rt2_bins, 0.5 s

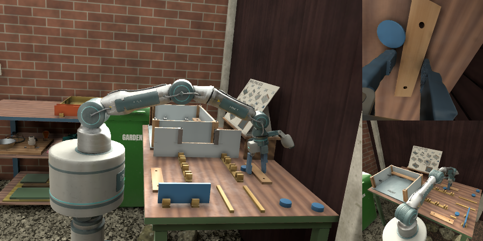R 831 31 780, 19 3 -98, 97 18 19, 58. Base. Camera 459 -1329 1312, -2 97 -23, 100 4 7

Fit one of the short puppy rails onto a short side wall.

0 127 128 126 128 128 128 135 128 128 128
